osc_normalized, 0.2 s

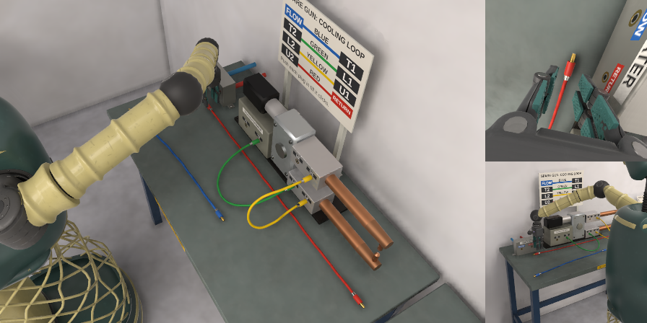R 827 174 70, -2 -1 -100, 100 -2 -2, 36. Camera 228 -1034 1321, 34 54 -78, 85 -52 1

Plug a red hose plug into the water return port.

[0.002, 0.004, -0.046, -0.002, -0.004, 0.002, 0.37]
